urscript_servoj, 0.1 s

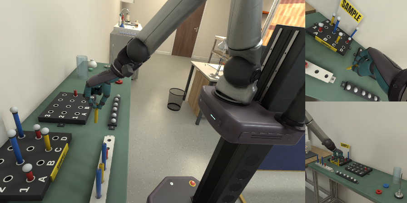R joints -22 31 -28 118 -62 -13 69, 544 6 972, 4 0 -100, 100 -1 4, 1, tips 17 40 124, 22 55 121, 3 58 121, -10 40 66, -22 39 59. Torso joints 741. Base. Camera 455 516 1283, -17 -87 -47, -98 11 15
servoj([-0.3815, 0.5380, -0.4819, 2.0603, -1.0790, -0.2347, 1.2035])
rq_move(252)
set_thumb([0.017, 0.040, 0.124])
set_index([0.022, 0.055, 0.121])
set_middle([0.003, 0.058, 0.121])
set_ring([-0.010, 0.040, 0.066])
set_little([-0.022, 0.039, 0.059])
set_torso([0.741])
set_base([0.000, 0.000, 0.0000])

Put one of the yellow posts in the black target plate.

servoj([-0.1646, 0.5795, -0.4181, 1.9482, -1.3474, -0.2965, 1.3499])
rq_move(255)
set_thumb([0.015, 0.050, 0.120])
set_index([0.021, 0.051, 0.120])
set_middle([0.004, 0.052, 0.118])
set_little([-0.021, 0.039, 0.059])
set_base([0.000, 0.000, -0.0001])
